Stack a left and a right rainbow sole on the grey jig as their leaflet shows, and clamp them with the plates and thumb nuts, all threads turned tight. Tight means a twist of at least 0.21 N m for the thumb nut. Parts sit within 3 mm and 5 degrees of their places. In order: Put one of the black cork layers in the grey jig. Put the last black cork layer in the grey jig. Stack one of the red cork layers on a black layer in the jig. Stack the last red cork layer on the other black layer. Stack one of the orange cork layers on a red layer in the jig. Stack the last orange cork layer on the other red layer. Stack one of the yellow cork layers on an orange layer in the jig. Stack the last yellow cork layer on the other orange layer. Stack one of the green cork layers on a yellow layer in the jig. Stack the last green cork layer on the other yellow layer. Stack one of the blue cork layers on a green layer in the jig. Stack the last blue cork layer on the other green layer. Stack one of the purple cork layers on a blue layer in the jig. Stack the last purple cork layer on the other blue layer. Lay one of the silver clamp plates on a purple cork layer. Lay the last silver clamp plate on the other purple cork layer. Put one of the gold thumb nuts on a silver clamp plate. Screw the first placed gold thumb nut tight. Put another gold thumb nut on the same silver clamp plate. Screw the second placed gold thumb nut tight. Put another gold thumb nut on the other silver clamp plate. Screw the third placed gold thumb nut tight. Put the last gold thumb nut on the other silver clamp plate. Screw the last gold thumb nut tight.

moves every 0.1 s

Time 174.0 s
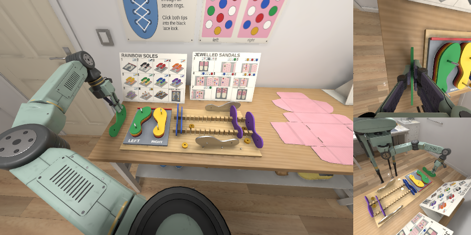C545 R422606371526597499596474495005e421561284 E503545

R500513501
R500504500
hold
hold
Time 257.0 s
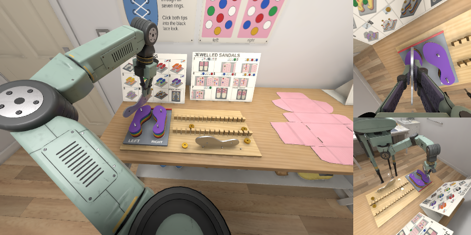C545 R459581374481598505587519456006e433540291 E503545

R432499494502482503500
R433499494502482503500
R434500495503482503500
R438504495503483503500
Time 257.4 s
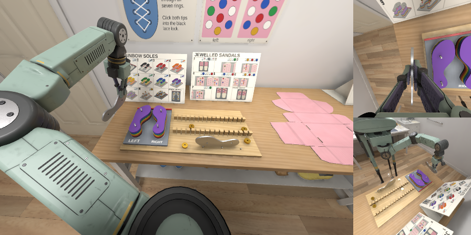C545 R430580372477597503595523481006e429541283 E503545

R451521496502487502500
R469538498501492502500
R487548499
R497550500
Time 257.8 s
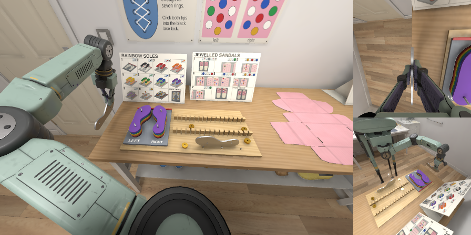C545 R415594371474597501596526495006e424547280 E503545

R501541500500500500500
R501528500500500499530
R501513500
hold
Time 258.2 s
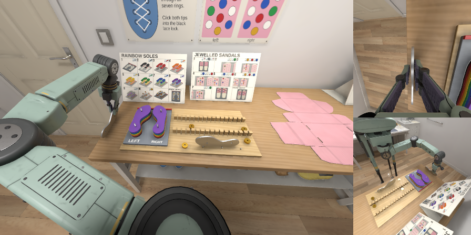C545 R415607371474597502597526495014e422553280 E503545

hold
hold
hold
R501501500500500500528
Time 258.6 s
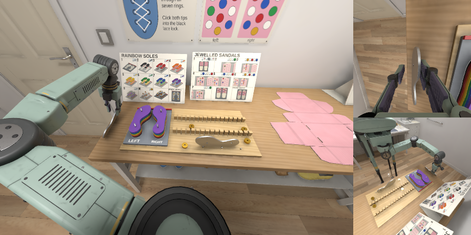C545 R415607371475597501597526495036e422553280 E503545

R505507500500500496500
R509515500499500490500
R513521499499500486500
R514523498499500485500
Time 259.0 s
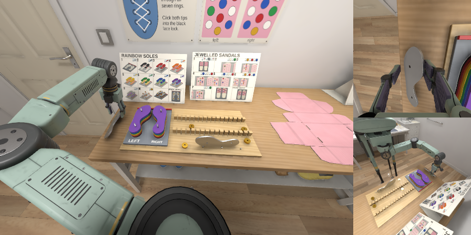C545 R419613371486599501599514495060e420558280 E503545

R508517489500498488500
R499511478500496491500
R491503468500494495500e488509469
R487499465500493498500e490503467
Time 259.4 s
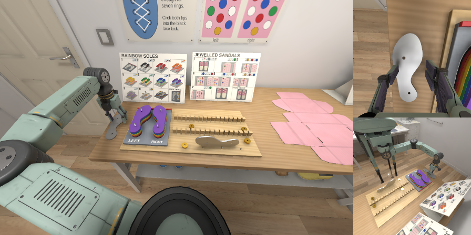C545 R419618362500600500600500500064e416564272 E503545

R487497469500494500500e493498471
R490497477499495500500
R495499488
hold
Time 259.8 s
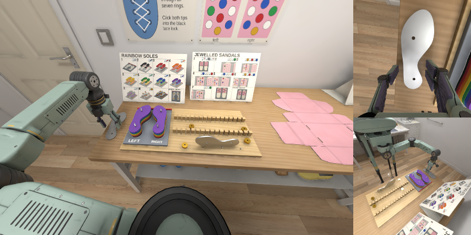C545 R415617352500600500600500507064e414563262 E503545

hold
R500500501500500500500
hold
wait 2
R500504500500499500500
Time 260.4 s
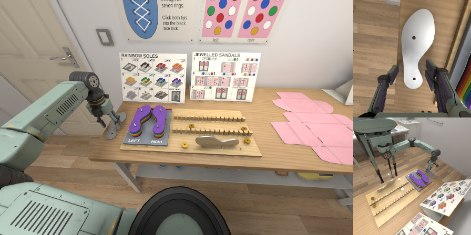C545 R415617352500600500600500507064e414563262 E503545

R500509500500498500500
R500510500500498500500
R500508500
R500505499
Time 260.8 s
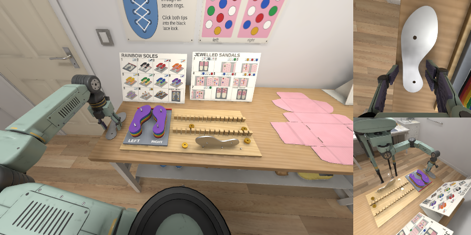C545 R415620353500600500600500509064e414564262 E503545

hold
R500500500
R500500501500500500460
R500500501500500500460
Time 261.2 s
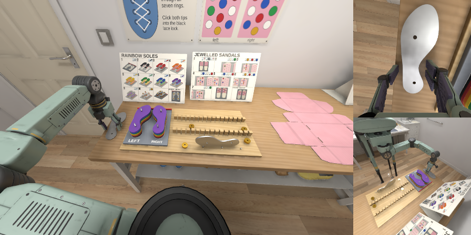C545 R415621352500600500600500509062e414565262 E503545

R500500500500500500460
R500500500500500500460
R500500500500500500460
R500500500500500500490
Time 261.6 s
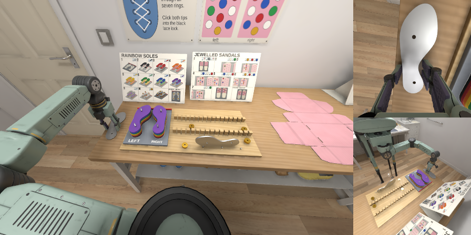C545 R415621352500600500600500509047e414565262 E503545

R500500500500500500490
R500500500500500500490
hold
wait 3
R500490500
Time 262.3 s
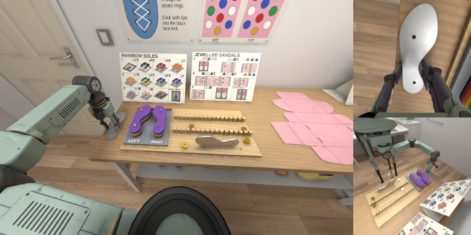C545 R415621352500600500600500509047e414565262 E503545

R500477500
R500459500
R503449500
R516449500500502500500
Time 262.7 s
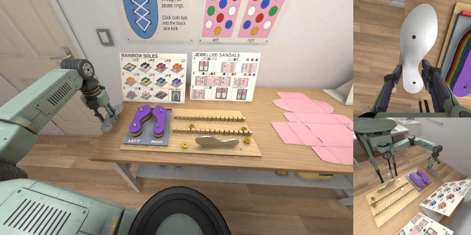C545 R416603352500600500600500509047e416557263 E503545

R531460500500504500500
R548477500500506500500
R558492500500506500500
R559500500500506500500
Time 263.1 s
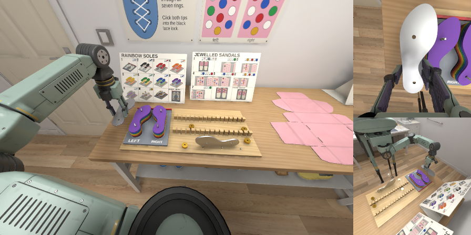C545 R437595352499600500600501501047e418550265 E503545

R554501500500506499500
R537505499500505499500
R521509500
R507507500500501499500
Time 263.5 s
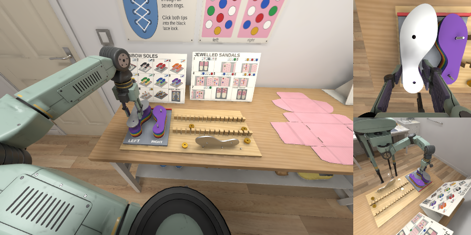C545 R451597352499600500600501495047e419549269 E503545

hold
R500500500
hold
R500500500
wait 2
R500503499500501500500
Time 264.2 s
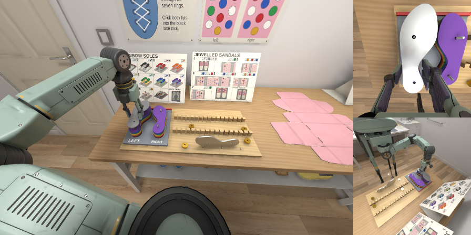C545 R451598352500600500600500495047e419550269 E503545

R500507499501502500500
R500511499
R500512499
R500512500
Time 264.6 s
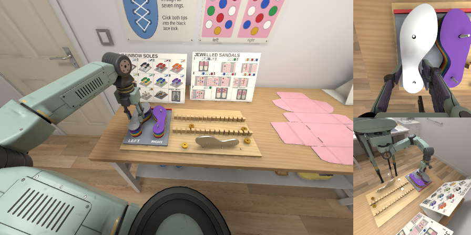C545 R451602352500600501600500493047e418552268 E503545

R500510500
R500505500
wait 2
R500500500
R500497500
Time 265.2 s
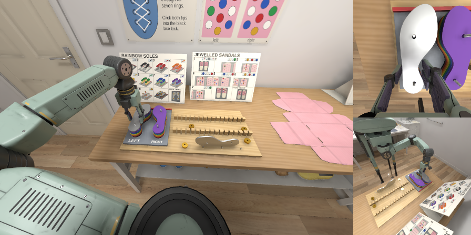C545 R451604352500600501600500493047e418553268 E503545

R500496500
hold
hold
hold
R500503500
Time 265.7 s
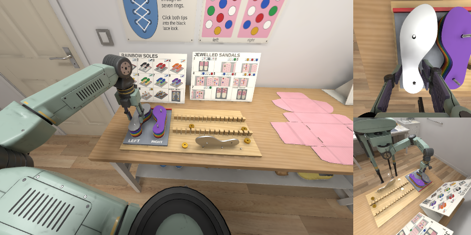C545 R451603352500600501600500493047e418553268 E503545

R500506500
R500505500
hold
hold
R499500501
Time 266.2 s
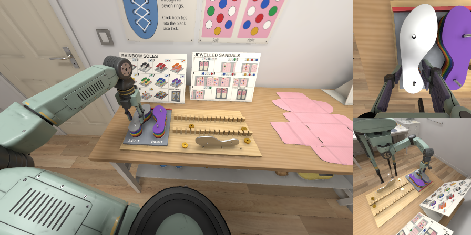C545 R451604352500600501600500493047e418553268 E503545

R499497501
R500496501
hold
hold
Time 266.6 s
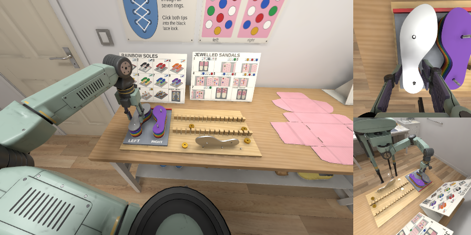C545 R451603352500600501600500493047e418553268 E503545

hold
R500503500
R500506500
R500505500
hold
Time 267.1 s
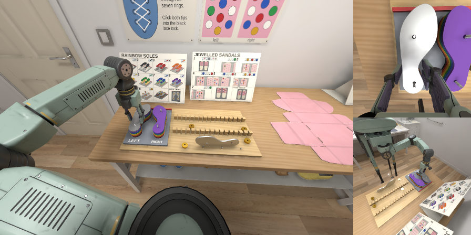C545 R451604352500600501600500493047e418553268 E503545

hold
R500501500500500500510
hold
hold
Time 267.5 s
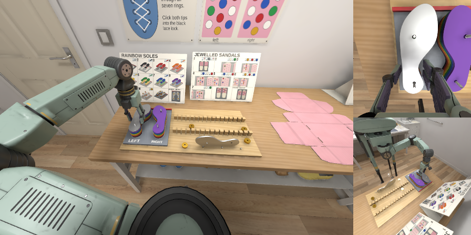C545 R451605352500600501600500493055e418553268 E503545

hold
hold
hold
R500490500
R502478499500501500460
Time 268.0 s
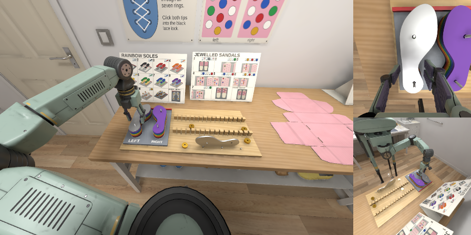C545 R451603352500600501600500493057e418553268 E503545

R512468495500507500460
R526467491500514500460
R543479486499522500460
R555492482499528500465
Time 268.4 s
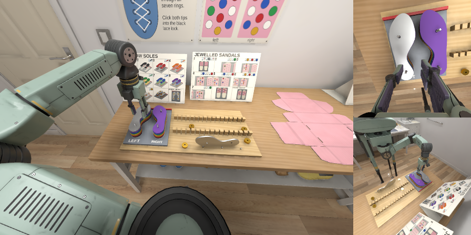C545 R461591349500600501597500474038e420547270 E503545

R561499479499531500500
R561500479499531500500
R561501479499532499500
R561501479499531499500
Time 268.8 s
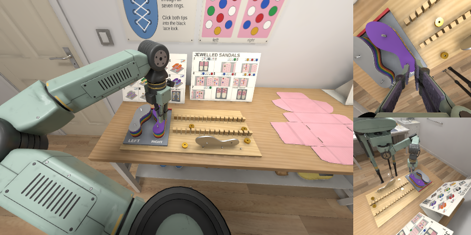C545 R487591340499600500575501434012e423547278 E503545

R561501479500531499500
R560500479500531499500
R561500479499532499500
R561501480499531499500
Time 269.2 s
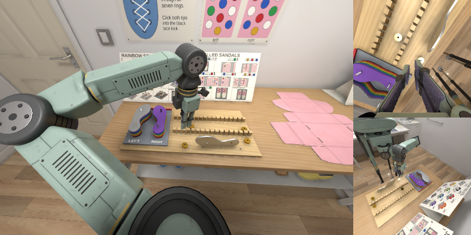C545 R513591331499600500538501407012e432546294 E503545

R557503481499529499500
R549505483499525499500
R531511489500516499500
R515515495500508499500
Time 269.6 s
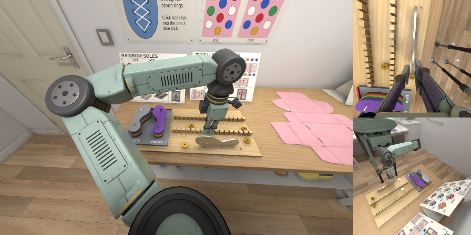C545 R532593324499600500503500400012e444545308 E503545

R505511499
R501504500
R500501500500500500500
hold
hold
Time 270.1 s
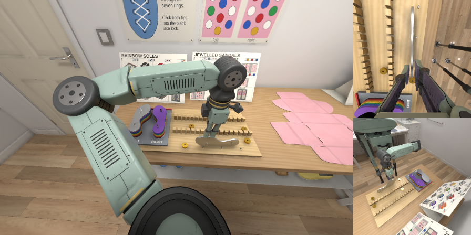C545 R534596324500600500501500400012e445546309 E503545

hold
R500504500
R499508500
R499512500
R500513500
